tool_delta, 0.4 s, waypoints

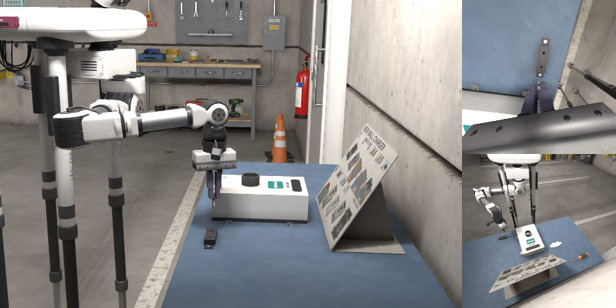R -40 464 1401, 0 100 0, -95 0 -32, 8. Base. Camera 584, 0 24 97, 100 -1 0

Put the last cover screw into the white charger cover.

R424462464500500436492 B500500500
